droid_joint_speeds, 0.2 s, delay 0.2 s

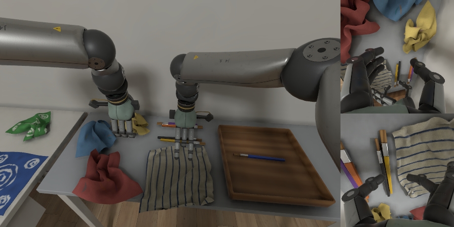R joints 109 0 -120 70 -71 34 -21, 570 -7 45, -13 0 -99, -99 0 13, 45, tips 0 -36 134, 23 102 129, 0 27 131, -23 103 129. L joints 127 36 -121 114 -68 9 -17, 552 191 132, 26 1 -97, 97 -2 26, 60, tips 0 40 145, 23 -38 147, 0 -38 147, -23 -38 147. Torso joints 616. Base. Camera 140 9 551, 75 7 -66, 9 -100 0

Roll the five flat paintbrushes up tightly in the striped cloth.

[-0.02, -0.06, -0.05, -0.14, 0.00, 0.05, -0.08, 0.70, 0.000, -0.034, 0.018, 0.000, -0.006, 0.006, 0.000, -0.012, -0.007, 0.000, 0.000, 0.000, 0.00, 0.00, 0.00, 0.00, 0.00, 0.00, 0.00, 0.52, 0.000, 0.000, 0.000, 0.000, 0.000, 0.000, 0.000, 0.000, 0.000, 0.000, 0.000, 0.000, 0.000, 0.000, 0.000, 0.00]
